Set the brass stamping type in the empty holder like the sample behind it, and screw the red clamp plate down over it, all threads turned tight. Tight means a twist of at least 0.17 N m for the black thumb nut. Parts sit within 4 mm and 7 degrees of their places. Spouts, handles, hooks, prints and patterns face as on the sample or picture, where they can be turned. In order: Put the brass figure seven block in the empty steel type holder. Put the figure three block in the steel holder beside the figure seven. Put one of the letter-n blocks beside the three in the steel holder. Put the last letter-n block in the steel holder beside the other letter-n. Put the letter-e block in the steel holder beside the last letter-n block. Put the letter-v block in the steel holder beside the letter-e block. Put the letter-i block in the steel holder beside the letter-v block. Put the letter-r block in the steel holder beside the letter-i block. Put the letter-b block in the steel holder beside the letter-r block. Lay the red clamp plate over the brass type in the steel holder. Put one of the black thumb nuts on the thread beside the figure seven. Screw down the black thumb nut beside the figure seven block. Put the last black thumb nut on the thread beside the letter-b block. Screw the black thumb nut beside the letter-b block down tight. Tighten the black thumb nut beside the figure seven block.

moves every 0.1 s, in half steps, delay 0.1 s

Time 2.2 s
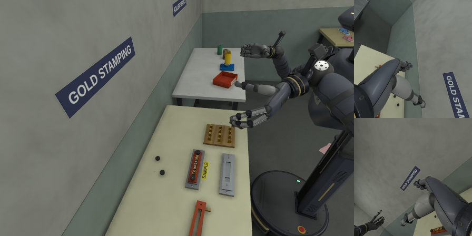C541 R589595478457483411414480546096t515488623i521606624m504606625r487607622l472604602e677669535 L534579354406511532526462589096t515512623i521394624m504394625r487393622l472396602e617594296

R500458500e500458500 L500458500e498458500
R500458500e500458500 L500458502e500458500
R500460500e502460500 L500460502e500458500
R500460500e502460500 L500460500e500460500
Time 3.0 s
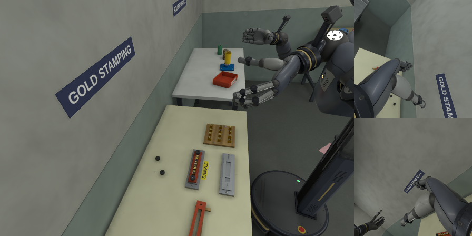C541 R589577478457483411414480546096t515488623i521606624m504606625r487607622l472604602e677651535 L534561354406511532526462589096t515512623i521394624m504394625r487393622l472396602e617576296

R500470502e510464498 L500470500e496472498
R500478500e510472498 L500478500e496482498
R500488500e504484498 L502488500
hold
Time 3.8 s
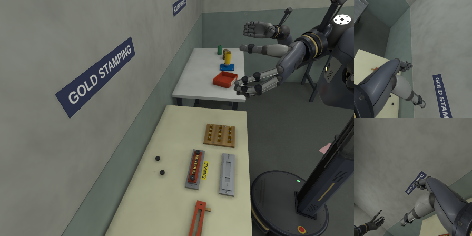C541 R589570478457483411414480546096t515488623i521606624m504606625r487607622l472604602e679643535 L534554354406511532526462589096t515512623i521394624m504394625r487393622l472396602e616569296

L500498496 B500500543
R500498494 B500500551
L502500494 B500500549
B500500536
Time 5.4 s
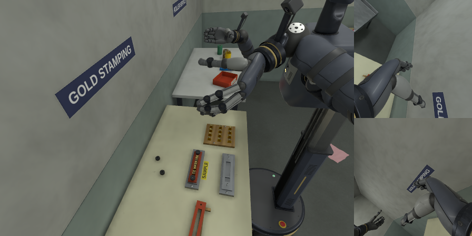C541 R541570470473483405407480530096t515488623i521606624m504606625r487607622l472604602e620643542 L509554338402512515510462592096t515512623i521394624m504394625r487393622l472396602e600569295

hold
hold
hold
hold
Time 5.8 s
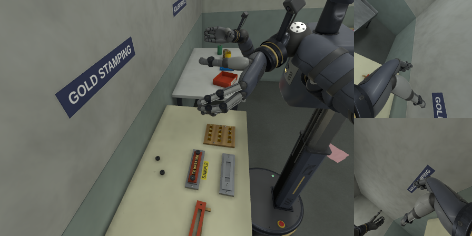C541 R541569470473483405407479530096t515488623i521606624m504606625r487607622l472604602e619643542 L509553338402511515510462592096t515512623i521394624m504394625r487393622l472396602e599569295

hold
L500500500
hold
hold
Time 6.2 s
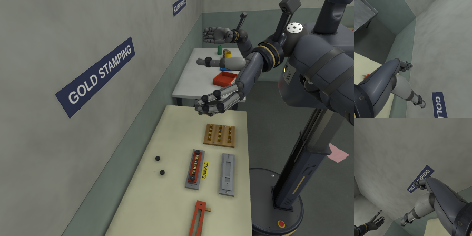C541 R540570470473483405407480530096t515488623i521606624m504606625r487607622l472604602e619643542 L508554338402511516510462592096t515512623i521394624m504394625r487393622l472396602e599569295

hold
Li499500500m500504500
Li498500500m500524497r500516501l500505502
Li496500500m501550480r500543492l502529507
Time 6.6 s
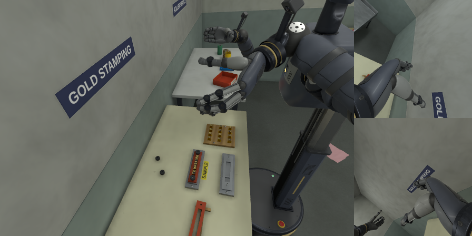C541 R541569470473483405407480530096t515488623i521606624m504606625r487607622l472604602e619643542 L509553338402511516510462592096t515512623i521394624m504394625r487393622l472396602e599569295

Li495500500m502554456r502561465l506557491
Lm502532457r503546448l507557463
Lm501511475l504531455
Ll500507469
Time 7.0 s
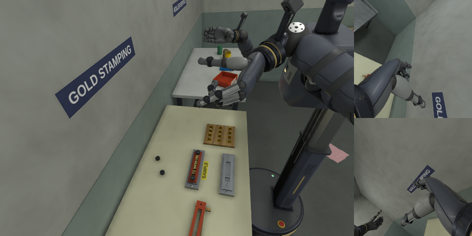C541 R541569470473483405407480530096t515488623i521606624m504606625r487607622l472604602e619643542 L509553338402511516510462592072t515512623i516396624m506454585r489457588l478455592e599569295

Lm500501495l500500490
Lr500500496l501499495
L500502502
L496506506504504498500r500500498l500500498
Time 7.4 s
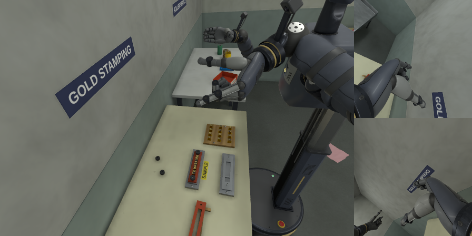C541 R541570470473483405407480530096t515488623i521606624m504606625r487607622l472604602e619643542 L509554338402511516510462592071t515512623i515396624m506456575r490460569l479462562e599569295

L488514514508508498500r500500499
L480526522512512496500e490514498
L474536530516516494500e486516500
L473542540520522492500l500499500e484522500
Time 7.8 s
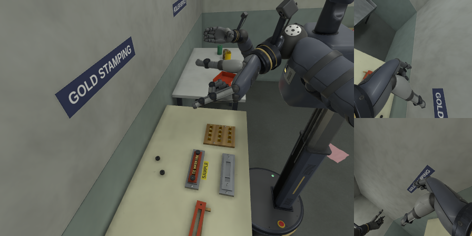C541 R541569470473483405407480530096t515488623i521606624m504606625r487607622l472604602e619643542 L506557341403512521514457589071t515512623i515396624m506456574r490460566l478461560e598571295

L471550552526526492500e480530500
L469554560532528490500e476536500
L469560572538532487500e472542502
L473562582544534487500e468546504
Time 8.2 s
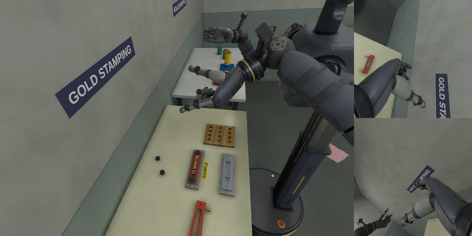C541 R541570470473483405407480530096t515488623i521606624m504606625r487607622l472604602e619643542 L500568353410512541526440575071t515512623i515396624m506456574r490460566l478461560e593577295

L477560590552534485500e468552506
L483558598558534483500e468556508
L489552602564534483500e468562514
L495544606570532481500e470564516
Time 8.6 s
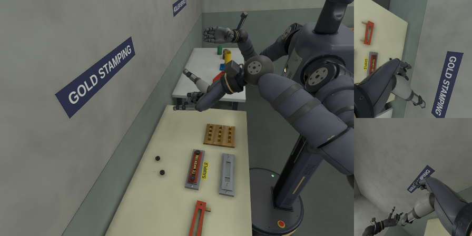C541 R541569470473483405407480530096t515488623i521606624m504606625r487607622l472604602e619643542 L495581373424500565533414539071t515512623i515396624m506456574r490460566l478461560e586589296

L499536604576530479500e472564520
L503526598580528477500e474568524
L503518590584524473500e474574528
L501510578590518469500e477578536
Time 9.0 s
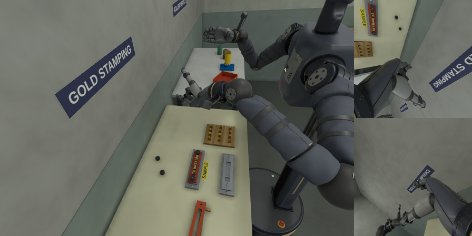C541 R541570470473483405407480530096t515488623i521606624m504606625r487607622l472604602e619643542 L495587396437471572521404480071t515512623i515396624m506456574r490460566l478461560e580604301

L497508566592514467500e481578540
L489510552591510463500e485576544
L483516538591504459500e489578550
L476528526591498455500e495580554
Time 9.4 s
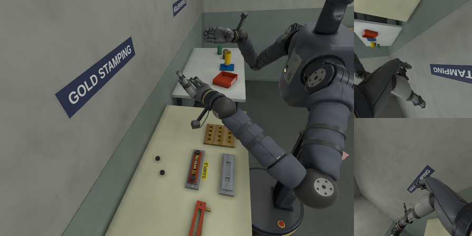C541 R541569470473483405407480530096t515488623i521606624m504606625r487607622l472604602e619643542 L494589409433444549496438422071t515512623i515396624m506456574r490460566l478461560e575620310

L472542516589492453500e499578558
L470560510585488449500e503574562
L470580508579484445500e507570566
L476600510575480443500e511566568
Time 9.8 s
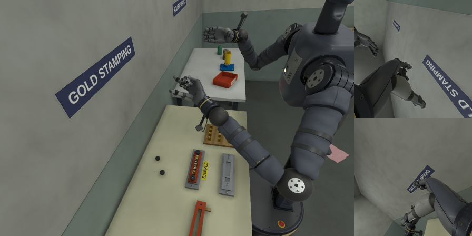C541 R541569470473483405407480530096t515488623i521606624m504606625r487607622l472604602e619643542 L487598412412453507490504401071t515512623i515396624m506456574r490460566l478461560e574637322

L486614512569476441500e515562570
L502628518561474439500e517556570
L516638526555472439500e519550570
L532640532549472439500e523546572
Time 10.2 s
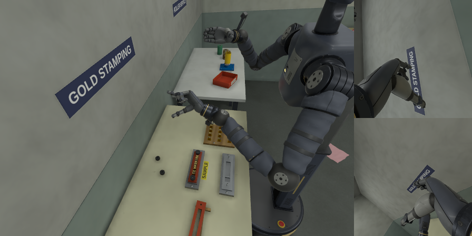C541 R541570470473483405407480530096t515488623i521606624m504606625r487607622l472604602e619643542 L483621413402494480514550414071t515512623i515396624m506456574r490460566l478461560e577651337

L549638539541472439500e525540572
L565632543533474440500e525536568
L579622547527476442500e525530566
L587610547521476446500e525526564
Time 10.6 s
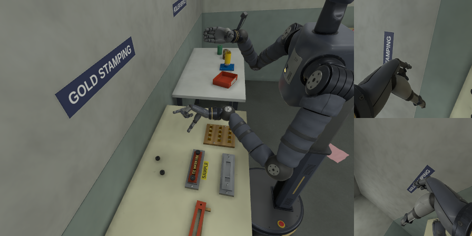C541 R541570470473483405407480530096t515488623i521606624m504606625r487607622l472604602e619643542 L494657422421551467560558445071t515512623i515396624m506456574r490460566l478461560e583660352

L593596547515478448500e525520560
L597580545511482452500e525516556
L595566541507484456500e523512552
L591554537505486462500e521510546
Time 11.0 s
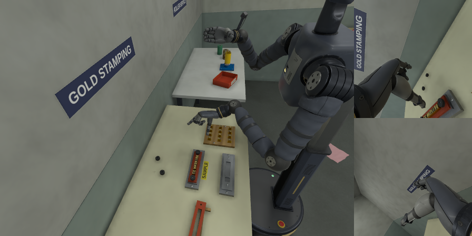C541 R541569470473483405407480530096t515488623i521606624m504606625r487607622l472604602e619643542 L512678431449579466584538462071t515512623i515396624m506456574r490460566l478461560e588664365

L582540533504488466500e519508542
L574530527500490470500e517504536
L562524523500492474500e514502530
L552518517500494480500e512502524
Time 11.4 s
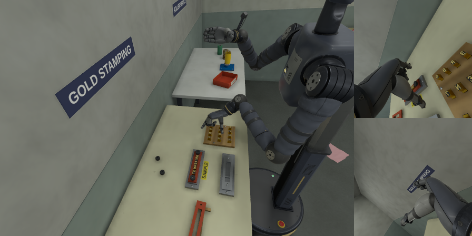C541 R541570470473483405407480530096t515488623i521606624m504606625r487607622l472604602e619643542 L533689439476590465595515472071t515512623i515396624m506456574r490460566l478461560e592666374

L540510511500496486500e508502518
L526506508500498490500
L512502504
hold
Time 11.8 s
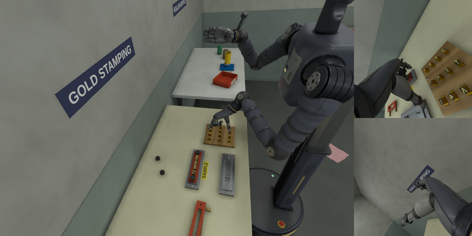C541 R541570470473483405407480530096t515488623i521606624m504606625r487607622l472604602e619643542 L544693442490593464597502476071t515512623i515396624m506456574r490460566l478461560e595667378

hold
L500506500t500498501i500502501
L500514500t500490501i500511501
L500516498t500488501i500512501
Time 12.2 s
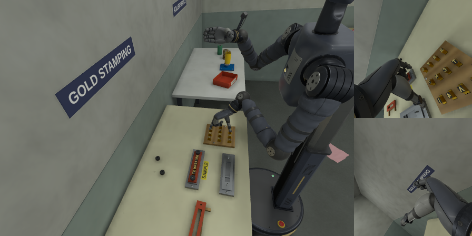C541 R541570470473483405407480530096t515488623i521606624m504606625r487607622l472604602e619643542 L545694443491593464597500476070t515512623i515397625m506456574r490460566l478461560e595667378

L500516498t500487501i500511500
L500516498i500510500
L502516500502500500500i500511500
L502518500t500497498i500511500
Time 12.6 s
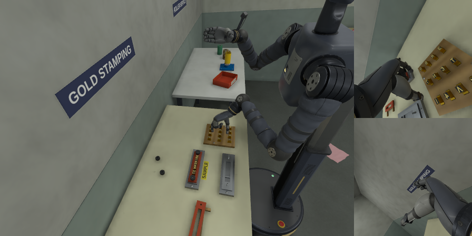C541 R541570470473483405407480530096t515488623i521606624m504606625r487607622l472604602e619643542 L545698442491593464597500476046t515496626i515414626m506456574r490460566l478461560e596667378

L502518498502500498500t500492499i500511499
L500516498t500490500i500512500
L500516498502500500500t500489500i500505500
L500516498t500489500i500504500
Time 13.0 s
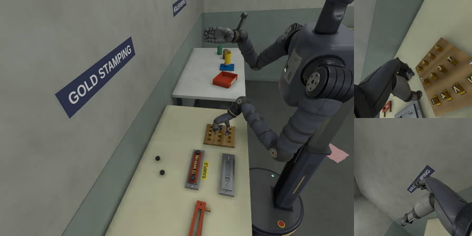C541 R541569470473483405407480530096t515488623i521606624m504606625r487607622l472604602e619643542 L545701442492593465597500476030t515488624i515429626m506456574r490460566l478461560e597667377

L500516500t500490500i500502500
L500516500t500498499i500506499
L502516500502500500500t501485497i502519495m500500498r500499498l501500498
L502516498t500498500i500503500m500500501r500499500l501500500
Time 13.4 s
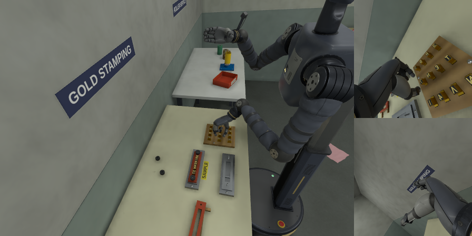C541 R541570470473483405407480530096t515488623i521606624m504606625r487607622l472604602e619643542 L545705442491594466597500476018t515478624i516434625m506456574r490460566l478461559e598667376

L500518498t501483496i502512496m500500499r500500498l500500499
L500518500t499504501i498490502m500500501r500500501l500500501
L500516500
L500516500t499508502
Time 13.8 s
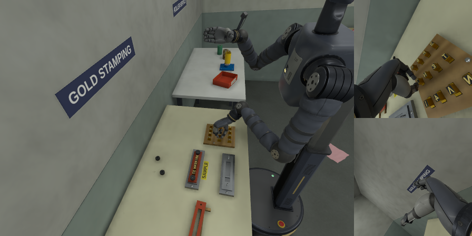C541 R541569470473483405407480530096t515488623i521606624m504606625r487607622l472604602e619643542 L545708442491594467597500476002t516467622i517443623m506456573r490460565l479461559e599667375

L500516500
L500516500e494500498
L500514500
L500508498
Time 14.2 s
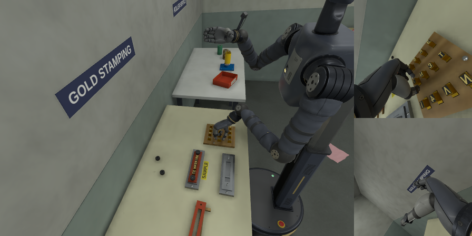C541 R541570470473483405407480530096t515488623i521606624m504606625r487607622l472604602e619643542 L545712442491594467597500476015t515475624i515433625m506456574r490460566l479461559e598667375

hold
hold
hold
Lt500495500i500504500
hold
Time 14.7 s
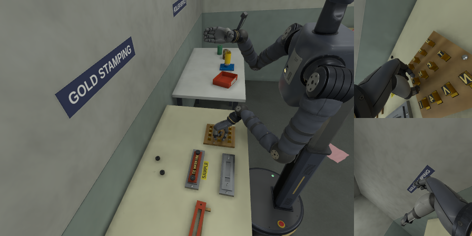C541 R541569470473483405407480530096t515488623i521606624m504606625r487607622l472604602e619643542 L545713442491594467597500476015t515475624i515432625m506456574r490460566l479461559e598667375

Li500504500
Lt500496500i500504500
Li500504500
Lt500497500i501504500
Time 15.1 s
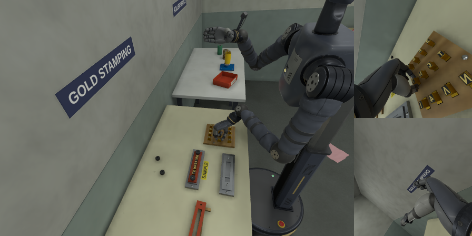C541 R541569470473483405407480530096t515488623i521606624m504606625r487607622l472604602e619643542 L545713442491594467597500476007t515469624i515438625m506456574r490460566l479461559e598667375

Lt500496500i501505500
Lt500499500i500501500
Lt500496498i500505498m500500499r500500499l500500499
Lt501491497i501509497m500500497r500500497l500500497
Lt501489496i502511496
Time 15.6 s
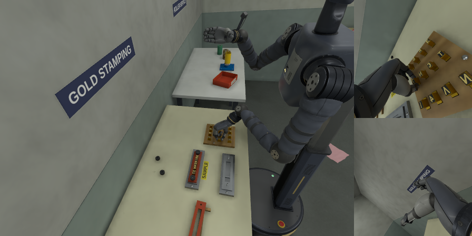C541 R541570470473483405407480530096t515488623i521606624m504606625r487607622l472604602e619643542 L545713442491594467597500476004t515467624i516440625m506456573r490460566l479460559e598667375

Lm500500497r500500497l501500497
L500494500t501489497m500500497r500500497
L500484500m500500497l501499498
L500470494m500500497r500500497l500500498
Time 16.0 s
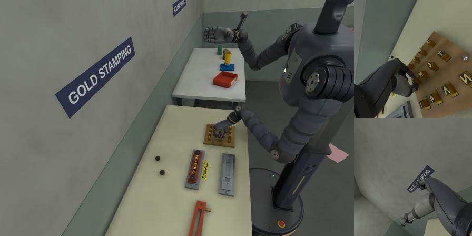C541 R541570470473483405407480530096t515488623i521606624m504606625r487607622l472604602e619643542 L545712442491594467597500476003t515467624i516441625m506456569r490460562l479460555e598667375

L500454480
L499452456m500500497r500500497l500500498
L497460428
L497474410m500500497r499499498l500499498e503490418
